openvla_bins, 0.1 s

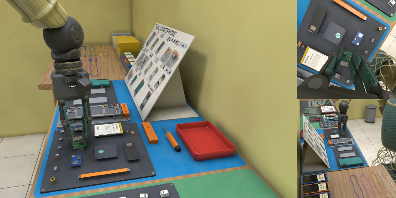R -179 77 595, 5 96 28, -90 16 -40, 31. Camera 359, 2 -92 -39

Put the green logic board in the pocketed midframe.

127 132 130 127 128 128 71
